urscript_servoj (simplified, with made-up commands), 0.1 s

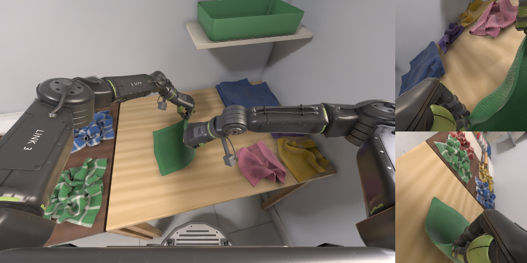R joints 81 34 -99 115 65 -41 -10, 415 9 903, 31 2 -95, -4 100 1, 0, tips 15 40 126, 20 51 126, 3 52 126, -13 47 122, -28 49 109. L joints 87 15 -117 50 -36 47 108, 601 50 860, 4 2 -100, -12 99 1, 0, tips 14 -36 125, 20 -51 126, 3 -49 125, -12 -47 122, -28 -49 109. Torso joints 432. Base. Head 0 52. Camera 100 0 1394, 61 0 -79, 0 -100 0
right: servoj([1.4142, 0.5976, -1.7214, 1.9989, 1.1407, -0.7130, -0.1824])
right: rq_move(255)
right: set_thumb([0.015, 0.040, 0.126])
right: set_index([0.020, 0.051, 0.126])
right: set_middle([0.003, 0.052, 0.126])
right: set_ring([-0.013, 0.047, 0.122])
right: set_little([-0.028, 0.049, 0.109])
left: servoj([1.5255, 0.2537, -2.0476, 0.8649, -0.6368, 0.8192, 1.8798])
left: rq_move(255)
left: set_thumb([0.014, -0.036, 0.125])
left: set_index([0.020, -0.051, 0.126])
left: set_middle([0.003, -0.049, 0.125])
left: set_ring([-0.012, -0.047, 0.122])
left: set_little([-0.028, -0.049, 0.109])
set_torso([0.432])
set_base([0.000, 0.000, 0.0000])
set_head([-0.0012, 0.9055])

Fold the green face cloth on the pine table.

right: servoj([1.3934, 0.6342, -1.7371, 1.9898, 1.1478, -0.6822, -0.2323])
right: set_thumb([0.019, 0.074, 0.109])
right: set_index([0.019, 0.033, 0.117])
right: set_middle([0.005, 0.042, 0.121])
right: set_little([-0.028, 0.050, 0.109])
left: servoj([1.4862, 0.2071, -2.0333, 0.8001, -0.6327, 0.8132, 1.8590])
left: set_thumb([0.019, -0.068, 0.110])
left: set_index([0.019, -0.032, 0.118])
left: set_middle([0.005, -0.042, 0.120])
set_base([0.000, 0.000, 0.0001])
